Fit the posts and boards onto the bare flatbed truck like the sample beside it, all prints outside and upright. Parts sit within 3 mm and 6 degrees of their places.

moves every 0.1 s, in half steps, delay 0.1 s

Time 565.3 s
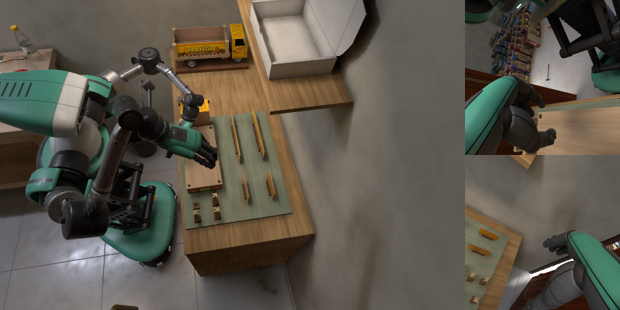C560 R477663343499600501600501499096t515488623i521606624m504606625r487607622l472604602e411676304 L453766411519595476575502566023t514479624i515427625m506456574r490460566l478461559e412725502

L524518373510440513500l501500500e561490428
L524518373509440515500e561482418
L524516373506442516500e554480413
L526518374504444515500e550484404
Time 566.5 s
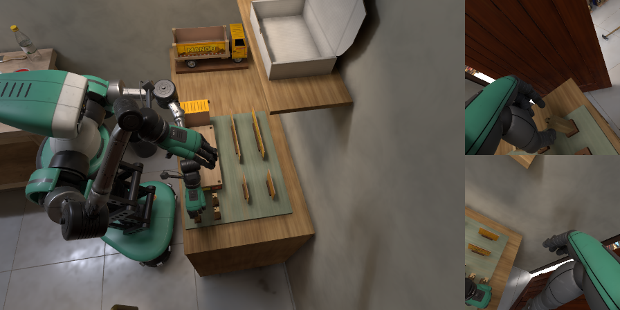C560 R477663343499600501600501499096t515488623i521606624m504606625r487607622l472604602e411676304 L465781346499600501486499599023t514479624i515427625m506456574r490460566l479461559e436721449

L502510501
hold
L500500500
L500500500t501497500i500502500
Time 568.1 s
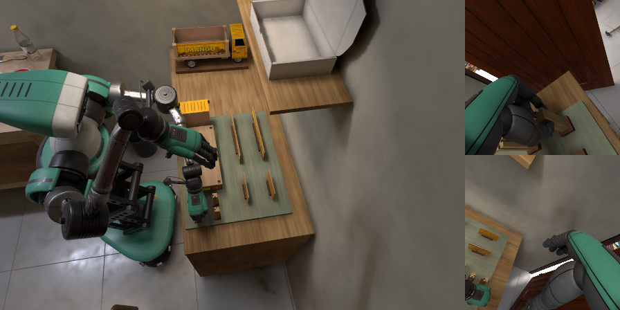C560 R477663343499600501600501499096t515488623i521606624m504606625r487607622l472604602e411676304 L467792346500600500484500599008t515470624i515437625m506456574r490460566l479461559e436727447

Lt501489497i502510497
Lt501489497m500500497r500500497
Lt501489497i501510497m500500497r500500497l501499498
Lm500500497l501499498
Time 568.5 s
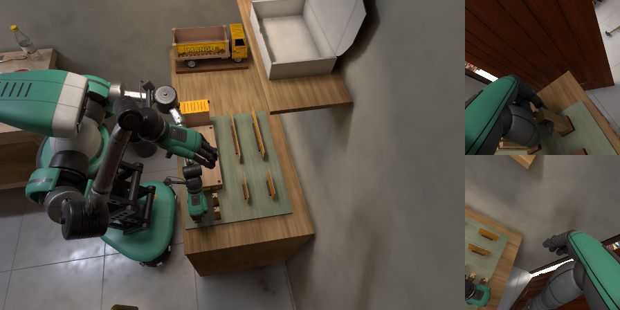C560 R477663343499600501600501499096t515488623i521606624m504606625r487607622l472604602e411676304 L467792346499600500484500599007t515469624i516439625m506456571r490460562l479461556e436727447

L499496502m500500497r500500497l501499498
L499482502m500500497r500500497l500500498e502482501
L499464502500496500500
L498450505500482500500m500500497r499499497l500500498
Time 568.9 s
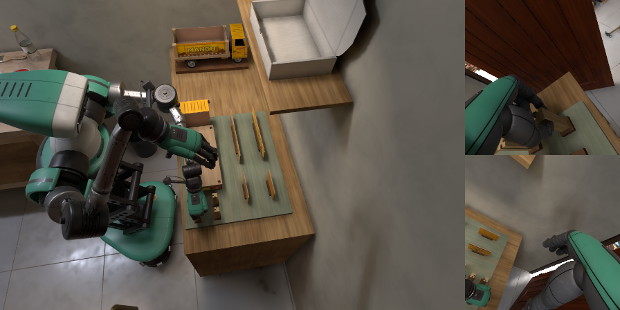C560 R477663343499600501600501499096t515488623i521606624m504606625r487607622l472604602e411676304 L467790346500600500484500599007t515469624i516439625m507456567r491460559l479460553e436726448

L494442513502464501500
L490440528502444501500m500500497l500499498
L485442544500430500500
L483448552500424500500m500499498r500498499l500499499e484420530
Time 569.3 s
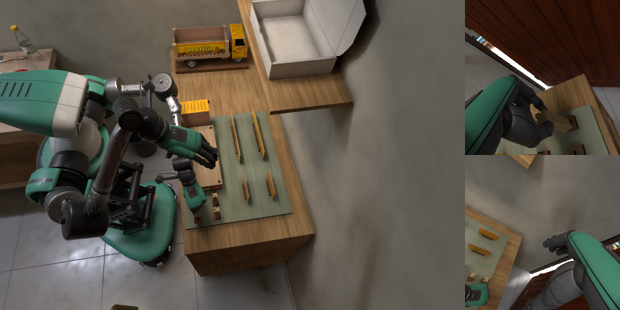C560 R477663343499600501600501499096t515488623i521606624m504606625r487607622l472604602e411676304 L465778350500600501455499589007t515469624i515439625m507456564r490459557l479459551e436713452

L483454554499422502500e483436523
L483460554499422502500e484448511
L483462554502422501500e486456502
L484460556502420501500e486460496
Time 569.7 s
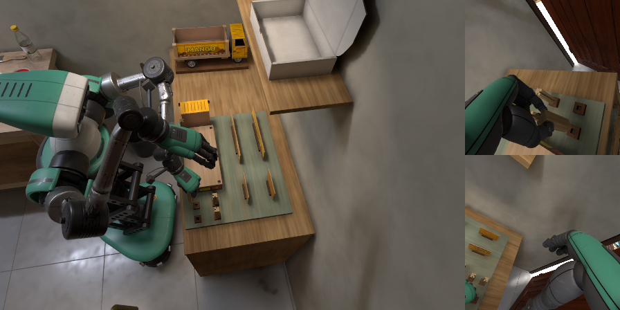C560 R477663343499600501600501499096t515488623i521606624m504606625r487607622l472604602e411677304 L462769362500600500414500551007t515469624i515439625m507455562r490457556l478458551e432699457

L483462558502422501500e487464494
L482472560501428503500e487466494
L481488557501438503500
L487508538502456501500
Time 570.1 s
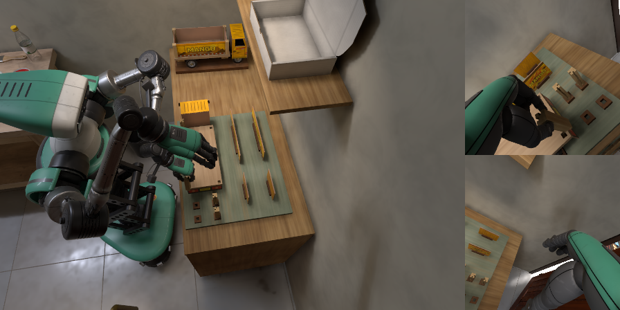C560 R477663343499600501600501499096t515488623i521606624m504606625r487607622l472604602e411676304 L458762374501600500400501500007t515469624i515439625m507455562r490457556l478458551e429691457

L494522517502476501500
L498524504503490503500
L500518500
L498510499
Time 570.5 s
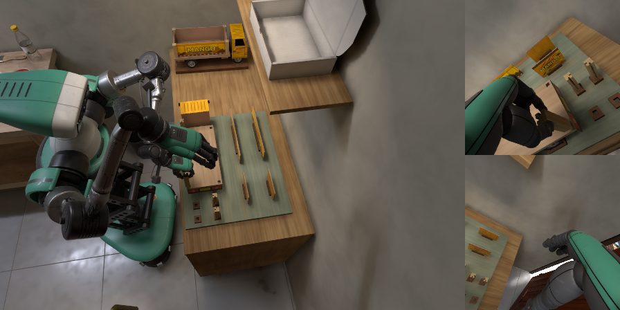C560 R477663343499600501600501499096t515488623i521606624m504606625r487607622l472604602e411676304 L457766378500600500401500484007t515469624i515439625m507455562r490457556l478458551e430692456

L498506499
hold
hold
hold
L502500501503498497500
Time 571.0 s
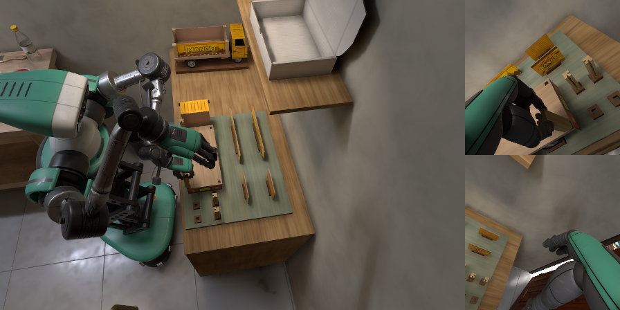C560 R477663343499600501600501499096t515488623i521606624m504606625r487607622l472604602e411676304 L457767378500600501401500484007t515469624i515439625m507455562r490457556l478458551e430692455

L503498499511498496500
L503496499511498496500
L501500498
L500504500503500499500
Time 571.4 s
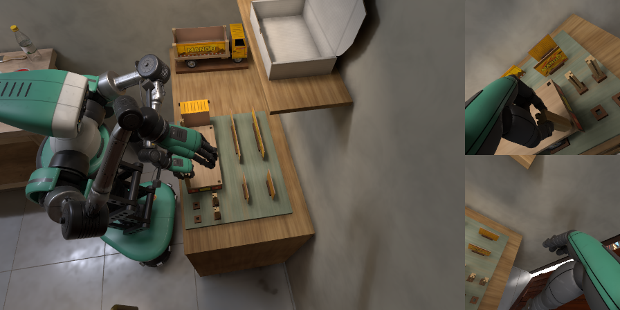C560 R477663343499600501600501499096t515488623i521606624m504606625r487607622l472604602e411676304 L458767378502600506401503483007t515469624i515439625m507455562r490457556l478458551e430692452

L499508502
L499510502
L500510500
L501510498
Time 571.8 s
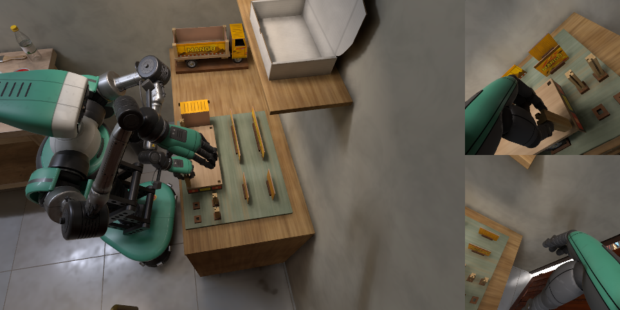C560 R477663343499600501600501499096t515488623i521606624m504606625r487607622l472604602e411676304 L458768378503600507401504483007t515469624i515439625m507455562r490457556l478458551e431692451

L500510500
L498510499
hold
hold
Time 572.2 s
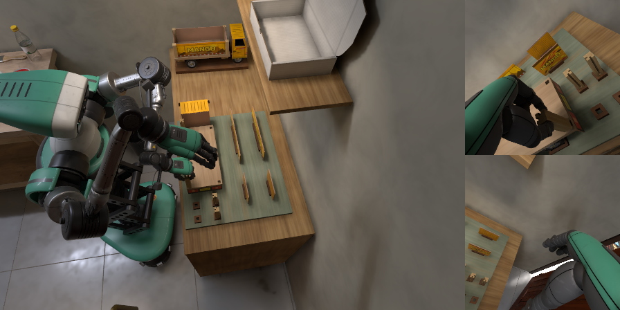C560 R477663343499600501600501499096t515488623i521606624m504606625r487607622l472604602e411676304 L458770378503600507401504484007t515469624i515439625m507455562r490457556l478458551e431693451

L499500502
Lt500491498i501508498
Lt500497499i500503499
L500498500t500501500i500499500
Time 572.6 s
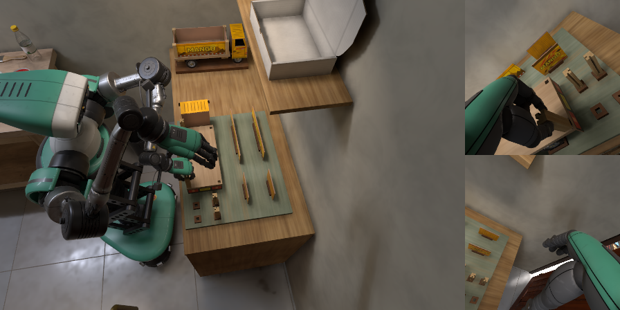C560 R477663343499600501600501499096t515488623i521606624m504606625r487607622l472604602e411676304 L458771378503600507401504483007t515469624i515438625m507455562r490457556l478458551e431694451

Li500499500
L500496500t500502500i500498500
L500496500t500502500i500498500
L500494500t500505500i500495500m500500501r500500501l500500501
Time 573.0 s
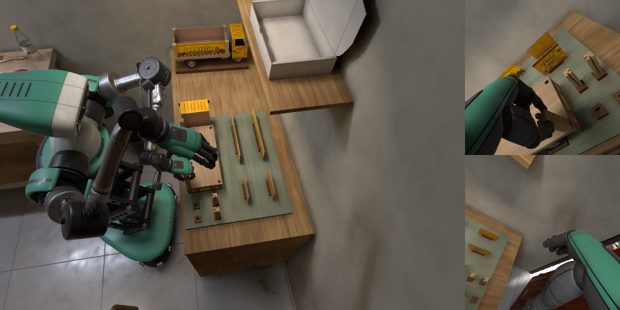C560 R477663343499600501600501499096t515488623i521606624m504606625r487607622l472604602e411676304 L458770378503600507401504484010t515470624i515436625m507455562r490457556l478458551e431693451

L500494500t500508500i500492500m500501505r500502504l500501504
L500490500i500493500m500501506r500501503l500501503
L500476500m500500506r500502506l501502505e493484506
L505460498i500498500m500500506l500501503e490478507
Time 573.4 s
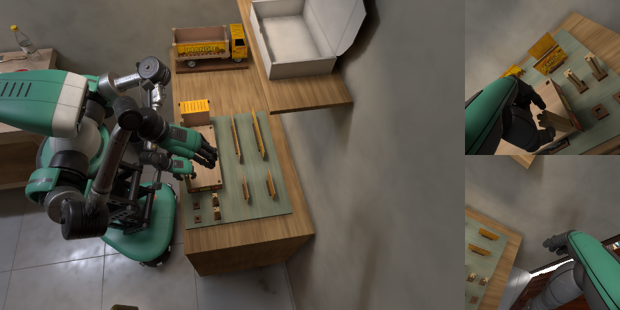C560 R477663343499600501600501499096t515488623i521606624m504606625r487607622l472604602e411676304 L458769378503600507401504483020t515478624i515429625m507456566r490459559l478459554e431693451

L532454488497500501500m500500505r500500504l500500503e494486499
L566458475m500501504r500500502l500500502
L592482465497500501500r500500502
L604510459495500502500r500500502l501500501
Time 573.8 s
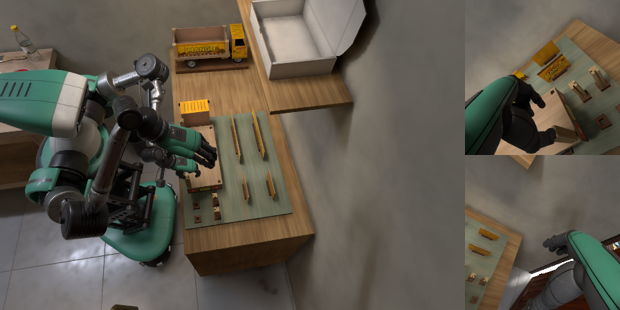C560 R477663343499600501600501499096t515488623i521606624m504606625r487607622l472604602e411676304 L465761375502600506401503483023t515479624i515427625m507456573r490459564l478460557e430690451

L598548463r500500502l501500501e517548453
L579576470496500500500e517556453
L548586480496500500500e514556464
L524582491l500501501e508544482
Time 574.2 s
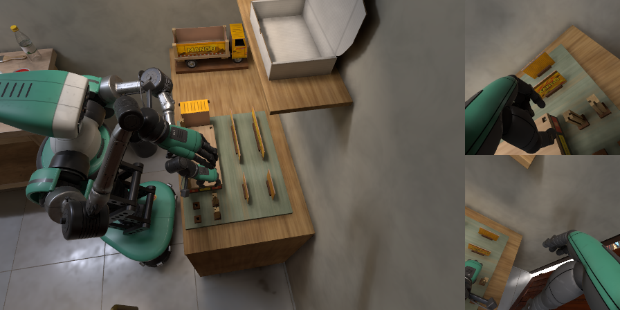C560 R477663343499600501600501499096t515488623i521606624m504606625r487607622l472604602e411677304 L484768367500600503401500483023t515479624i515427625m507457574r490459566l479460559e433700441

L505568498496500498500
L500548500
L498526499
hold
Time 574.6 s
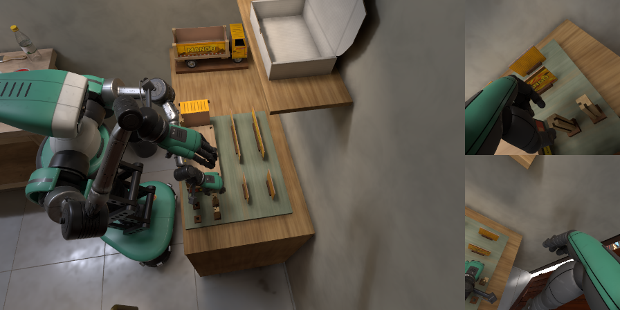C560 R477663343499600501600501499096t515488623i521606624m504606625r487607622l472604602e411676304 L487782366500600501401500483023t515479624i515427625m507457574r490460566l479461560e435708438

hold
hold
L500508500t500496500i500505500
L500518500e503520503
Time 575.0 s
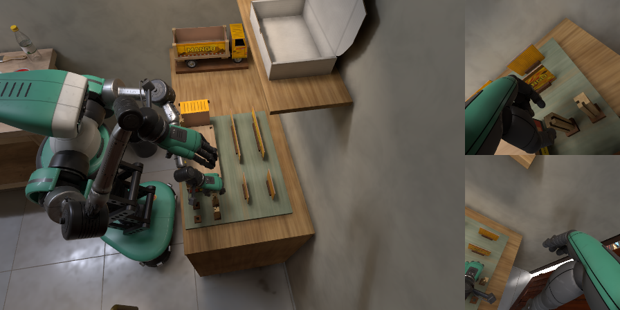C560 R477663343499600501600501499096t515488623i521606624m504606625r487607622l472604602e411676304 L487784366500600501401500483022t515479624i515427625m507457574r490460566l479461560e435708438

L500530500t500496500i500505500e505534504
L500534500t500497500i500505500
L500528500t500497500i500505500
L498518499t500497500i500505500
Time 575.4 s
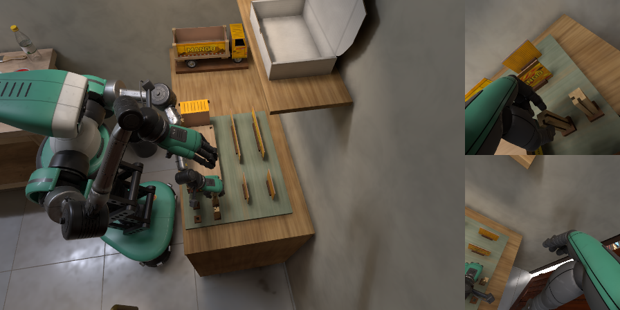C560 R477663343499600501600501499096t515488623i521606624m504606625r487607622l472604602e411676304 L488790366500600501401500483015t515474624i515434626m507457574r490460566l479461560e435714438

L498510499t500497500i500505500
Lt500497500i500505500e501514507
L499502502t500497500i501506500
Lt500501500i500502499
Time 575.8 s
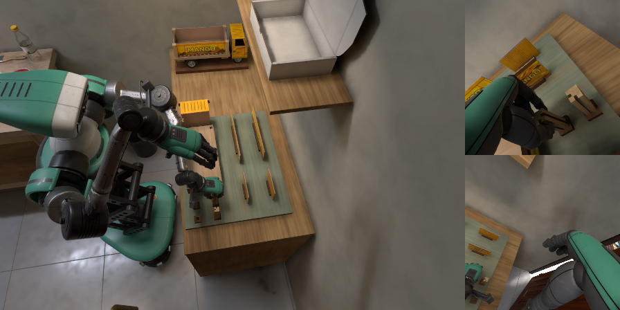C560 R477663343499600501600501499096t515488623i521606624m504606625r487607622l472604602e411676304 L487792366500600501401500483009t515472624i515439626m507457574r490460566l479461560e436716438

Lt500496499i501505498r500500499l500499499
Lt501491498i501509497m500500497r500500497l501500498
Lt501487497i502510497l501500497
Lt501488497m500500497r500500497l501499497
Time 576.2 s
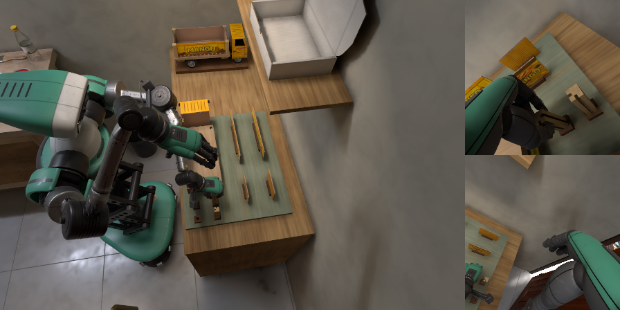C560 R477663343499600501600501499096t515488623i521606624m504606625r487607622l472604602e411676304 L487792366500600501401500483008t515471624i516441625m507456572r490460564l479461558e436717439

Lt501488497i502511497m500500497r500500497l501500497
Lm500500497r500500497l501500498
L500496500m500500497r500500497l500500498
L500480500i501511496m500500497r500500497l500500498
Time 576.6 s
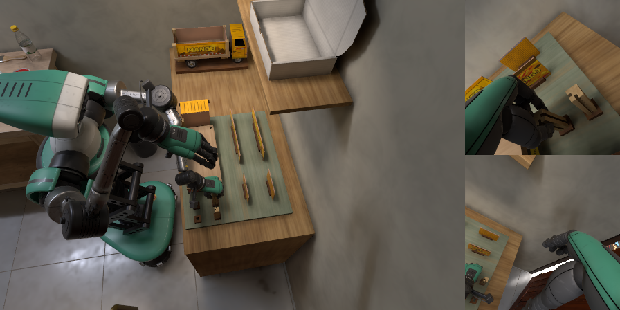C560 R477663343499600501600501499096t515488623i521606624m504606625r487607622l472604602e411676304 L487792366500600501401500483007t515471624i516441626m507456569r490460561l479461555e436717439

L500464500500504500500
L500452500500518500500m500500497r500499497l500499498
L499446502500536500500
L499440502500556500500e496462557
